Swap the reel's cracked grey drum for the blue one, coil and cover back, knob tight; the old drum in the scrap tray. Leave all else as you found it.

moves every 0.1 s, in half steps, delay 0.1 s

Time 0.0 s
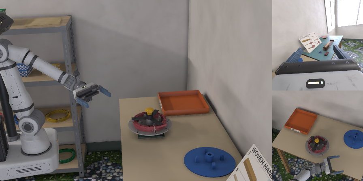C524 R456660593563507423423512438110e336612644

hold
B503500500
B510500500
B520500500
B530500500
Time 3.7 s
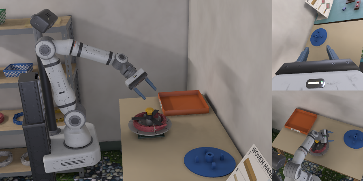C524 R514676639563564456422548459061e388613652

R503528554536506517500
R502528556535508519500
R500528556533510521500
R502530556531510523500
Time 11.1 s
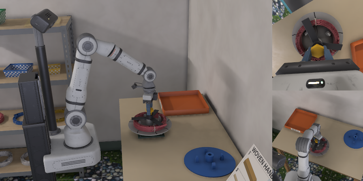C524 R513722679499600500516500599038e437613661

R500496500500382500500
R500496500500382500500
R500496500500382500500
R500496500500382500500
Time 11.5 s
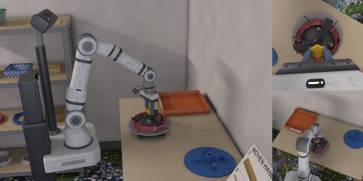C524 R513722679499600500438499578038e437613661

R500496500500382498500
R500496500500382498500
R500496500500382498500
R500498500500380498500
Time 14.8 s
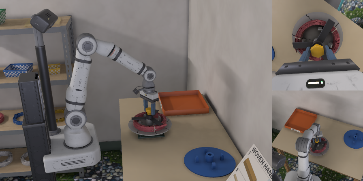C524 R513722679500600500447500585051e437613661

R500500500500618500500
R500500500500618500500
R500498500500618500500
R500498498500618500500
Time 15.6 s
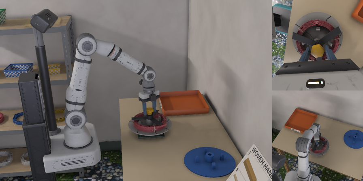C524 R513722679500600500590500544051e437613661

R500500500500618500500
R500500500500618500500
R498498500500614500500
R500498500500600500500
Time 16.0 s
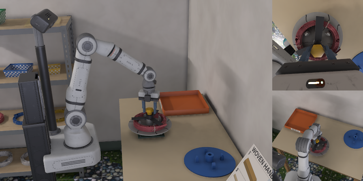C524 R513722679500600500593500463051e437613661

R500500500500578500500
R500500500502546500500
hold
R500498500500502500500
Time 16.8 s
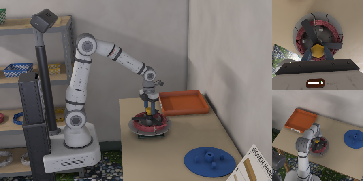C524 R513722679500600500566500425039e437613661

hold
hold
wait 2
R498500500500454500500
R498500500500406500500
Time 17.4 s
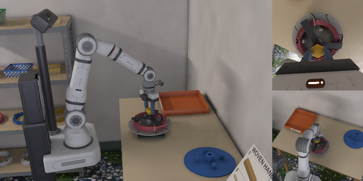C524 R513722679500600500568500426038e437613661

R500500500500384500500
R500500500500382500500
R500500500500382500500
R500500500500382500500
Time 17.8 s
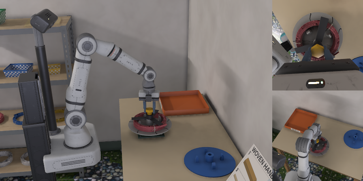C524 R513722679499600500600501498038e437613661

R500500500500382500500
R500500500500382498500
R500500500500382498500
R500500500500382498500
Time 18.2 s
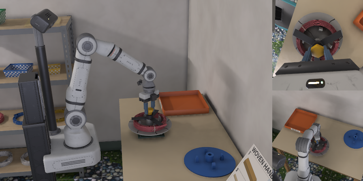C524 R513722679499600500569500573038e437613661

R500500500500382498500
R500500500500382498500
R500500500500382498500
R500500500500382498500
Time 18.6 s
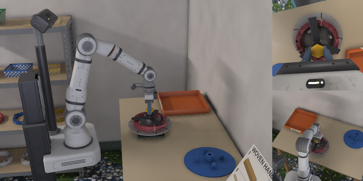C524 R513722679499600500493500600038e437613661

R500500500500380498500
R500500500500380498500
R500500500500382498500
R500500502502382498500
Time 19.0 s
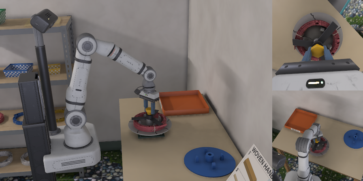C524 R513721679499600500421500561038e437613661

R500500502502382500500
R500500502500382500500
R500500502500382500500
R500500502500382500500
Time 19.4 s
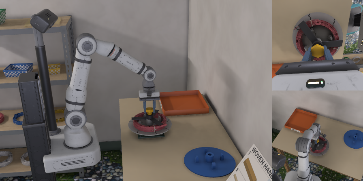C524 R513721679499600500402499482038e437613661

R500500502500382500500
R500500502500386500500
R500500502500400500500
R500500500500422500513
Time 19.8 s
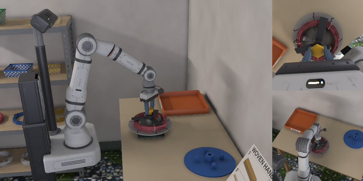C524 R513721679500600500445500416038e437613661

R498500500500454500500
hold
hold
hold
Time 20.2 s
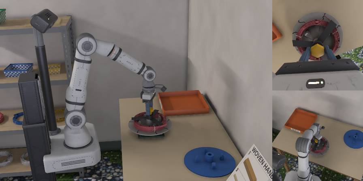C524 R513721679500600500471500404051e437613661

hold
R500500500500546500500
R500500500500592500500
R500500500502616500500
R500498500502618500500
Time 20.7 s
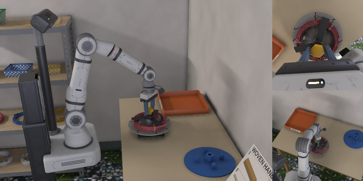C524 R513721679500600500435500424051e437613661

R500498500500618500500
R500500500500618500500
R500500500500618500500
R500500500500618502500
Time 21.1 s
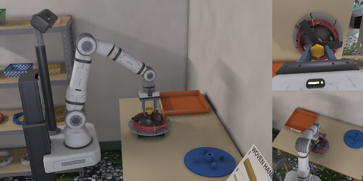C524 R513721679500600500400500497051e436613661

R500500500500618502500
R500500500500618500500
R500498500500618500500
R500498500500618500500
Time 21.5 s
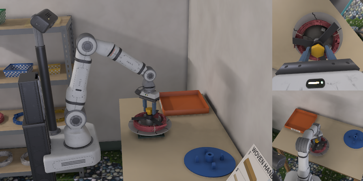C524 R513721679500600500431500572051e437613661

R500500500500618500500
R500500500500618500500
R500500500502618500500
R500500500502618500500
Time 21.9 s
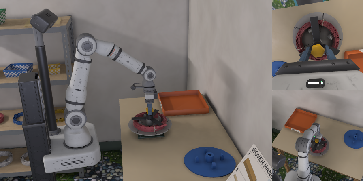C524 R513721679500600500507500600051e437613661

R500500500500618500500
R498500500500618500500
R500500500500618500500
R500500500500618500500
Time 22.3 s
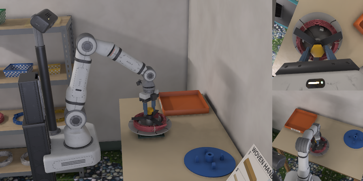C524 R513721679500600500579500562051e437613661

R500500500500618500500
R500500500500618500500
R500498500502618500500
R500498500502616500500
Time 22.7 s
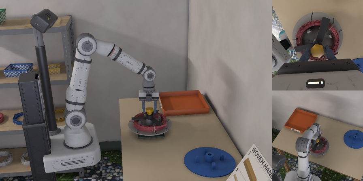C524 R513721679500600500599500483051e437613661

R500500500500602500500
R500500500500582500500
R500500500500550500500
hold
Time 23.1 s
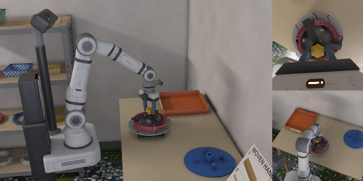C524 R513721679500600500567500426051e437613661

hold
R500500500500498500460
R500500500500500500460
R500500500500500500460
R500500500500500500460
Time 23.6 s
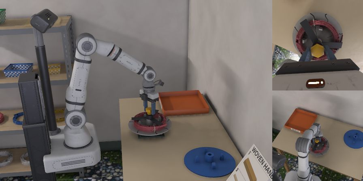C524 R513721679500600500564500423047e437613661

R500500500500500500460
hold
hold
hold
R500500500500452500500
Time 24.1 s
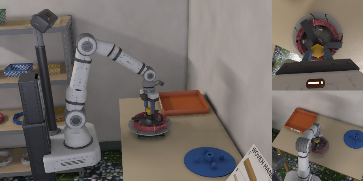C524 R513721679500600500564500423038e437613661

R500500500500406500500
R500500500500384500500
R500500500500384500500
R500500500500382500500
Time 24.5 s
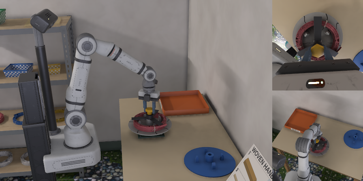C524 R513721679500600500597501475038e437613661

R500500500500382500500
R500500500500382498500
R500500500500382498500
R500500500500382498500
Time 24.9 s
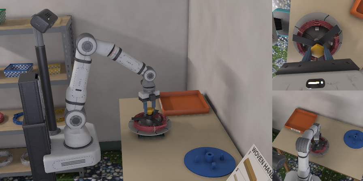C524 R513721679499600500584500555038e437613661

R500500500500382498500
R500500500500382498500
R500500500500380498500
R500500500500380498500
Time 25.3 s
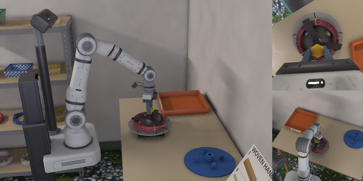C524 R513721679499600500516500599038e437613661

R500500500500382498500
R500500500500382498500
R500500500500382498500
R500500500500382500500
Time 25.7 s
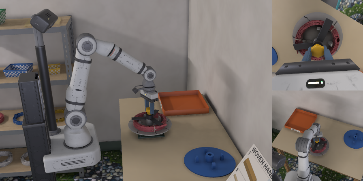C524 R513721679499600500437500578038e437613661

R500500500500382500500
R500500500500382498500
R500500500500382500500
R500500500500382500500
